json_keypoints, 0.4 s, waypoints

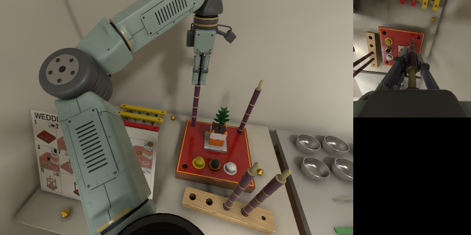R 663 -206 1086, -1 1 -100, 95 -32 -2, 18. Base. Head -14 44. Camera 235 -20 1346, 69 -18 -70, -25 -97 0
{"arm": {"points": [664.8, -207.1, 1206.1, 645.4, -199.5, 1086.4, 681.2, -211.6, 1085.8]}, "base": [0.0, 0.0, 0.000], "head": [-0.249, 0.772]}

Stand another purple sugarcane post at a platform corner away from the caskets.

{"arm": {"points": [699.4, -218.8, 1178.0, 684.4, -213.5, 1058.0, 714.2, -221.8, 1057.9]}, "base": [-0.1, 0.1, 0.000]}
